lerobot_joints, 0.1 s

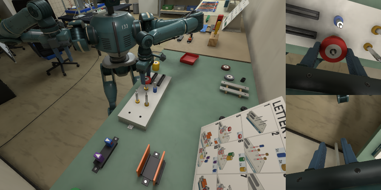R joints 131 69 -93 127 -55 108 -116, 288 -265 242, 0 1 -100, 1 100 1, 33. L joints 108 36 -99 113 -76 86 126, 397 112 116, 0 0 -100, 77 -64 0, 56. Torso joints 285. Base. Camera 942 -17 542, -70 14 -70, 23 97 -5
{"right_j1.pos": 131.0, "right_j2.pos": 68.9, "right_j3.pos": -92.9, "right_j4.pos": 127.1, "right_j5.pos": -55.2, "right_j6.pos": 107.9, "right_j7.pos": -116.0, "right_grip.pos": 30, "left_j1.pos": 108.0, "left_j2.pos": 36.2, "left_j3.pos": -98.8, "left_j4.pos": 112.7, "left_j5.pos": -76.1, "left_j6.pos": 86.3, "left_j7.pos": 125.5, "left_grip.pos": 51, "t1.pos": 285.0, "forward.pos": 0.0, "left.pos": 0.0, "turn_left.pos": 0.0}

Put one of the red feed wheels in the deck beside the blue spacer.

{"right_j1.pos": 131.0, "right_j2.pos": 68.9, "right_j3.pos": -92.9, "right_j4.pos": 127.1, "right_j5.pos": -55.2, "right_j6.pos": 107.9, "right_j7.pos": -116.0, "right_grip.pos": 30, "left_j1.pos": 106.0, "left_j2.pos": 36.2, "left_j3.pos": -100.1, "left_j4.pos": 113.5, "left_j5.pos": -78.6, "left_j6.pos": 84.4, "left_j7.pos": 126.1, "left_grip.pos": 42, "t1.pos": 285.0, "forward.pos": 0.0, "left.pos": -0.2, "turn_left.pos": 0.0}
